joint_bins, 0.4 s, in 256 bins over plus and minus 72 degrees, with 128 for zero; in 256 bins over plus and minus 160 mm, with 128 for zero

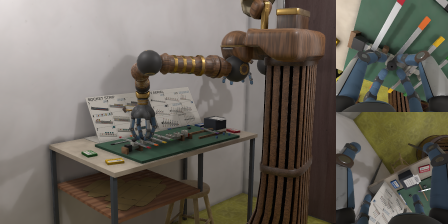R joints 102 116 -95 106 114 -79 -89, 450 -677 318, 0 0 -100, 0 100 0, 195, tips 0 -110 179, 109 0 179, 0 109 179, -109 0 179. L joints 63 96 -108 118 87 -71 -156, 581 322 87, 0 0 -100, 86 -51 0, 43, tips 0 31 179, 31 0 179, 0 -31 179, -31 0 178. Torso joints 342. Base. Camera -612 1918 573, 53 -83 -17, -84 -54 0

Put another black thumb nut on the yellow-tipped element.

128 128 128 128 128 128 128 255 128 128 128 128 128 128 128 128 128 128 128 128 128 128 129 128 128 127 139 58 128 128 128 128 128 128 128 128 128 128 128 128 128 128 128 128
